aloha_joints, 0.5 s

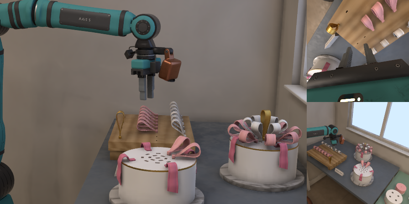R joints 31 -3 98 -1 82 21, 558 -299 207, 3 -4 -100, 78 63 0, 33. Base. Camera 38 -1865 521, 32 93 -20, 95 -32 3
[0.535, -0.046, 1.706, -0.019, 1.435, 0.362, 0.30, 0.000, 0.000, 0.000]

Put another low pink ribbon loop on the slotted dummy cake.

[0.445, -0.091, 1.887, 0.011, 1.287, -0.110, 0.30, 0.000, 0.000, 0.000]
